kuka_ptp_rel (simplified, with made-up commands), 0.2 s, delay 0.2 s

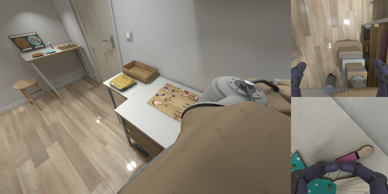R joints 96 136 -120 54 -66 11 58, -187 -693 16, 0 -1 -100, 70 -72 1, 0, tips 0 -9 129, 0 7 130. L joints 155 0 -137 82 -57 70 -105, 384 142 410, 0 0 -100, 0 -100 0, 126, tips 0 75 146, 0 -74 147. Torso joints 513. Base. Head -50 45. Camera 69 -65 585, 45 -54 -71, -77 -64 0

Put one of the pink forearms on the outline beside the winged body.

R: PTP_REL {A1 -0.04, A2 0.07, A3 0.10, A4 0.19, A5 -0.03, A6 -0.09, A7 0.09}
R: GRIP(17.5)
R: SET_thumb({thumb_x 0.0, thumb_y -6.5, thumb_z 0.4})
R: SET_index({index_x 0.0, index_y 7.1, index_z 0.0})
